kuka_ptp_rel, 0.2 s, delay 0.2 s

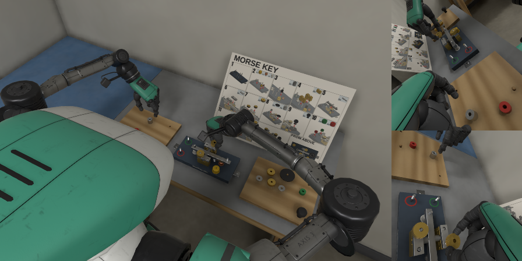R joints 98 38 -103 100 80 -44 16, 513 -20 86, 0 -3 -100, 63 78 -3, 10, tips 16 29 124, 15 64 125, 7 45 63, -10 43 56, -22 42 51. L joints 87 51 -90 67 125 -76 -83, 541 268 78, 0 0 -100, 3 100 0, 32, tips 15 -15 124, 15 -79 126, 6 -44 74, -10 -40 66, -21 -39 59. Torso joints 281. Base. Camera -45 -220 849, 58 28 -77, 44 -90 1

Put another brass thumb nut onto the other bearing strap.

R: PTP_REL {A1 -0.26, A2 -0.02, A3 -0.07, A4 -0.10, A5 -0.23, A6 0.21, A7 0.00}
R: GRIP(0.0)
L: PTP_REL {A1 0.02, A2 0.03, A3 0.00, A4 0.09, A5 -0.02, A6 0.03, A7 0.05}
L: GRIP(32.4)
